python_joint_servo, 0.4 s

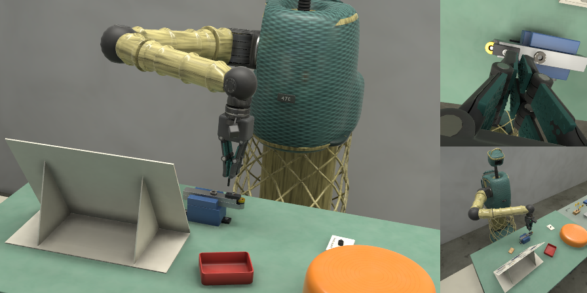R joints 102 29 85 99 95 88 74, 758 -5 150, 10 -1 -100, -7 -100 1, 4. Torso joints 621. Camera 2304 464 902, -87 -29 -39, -33 94 4
arm.servo_j([1.772, 0.503, 1.487, 1.725, 1.651, 1.536, 1.284])
arm.gripper.move(0.004)
torso.move(0.621)

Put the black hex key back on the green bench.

arm.servo_j([1.755, 0.677, 1.523, 1.801, 1.634, 1.506, 0.714])
arm.gripper.move(0.000)
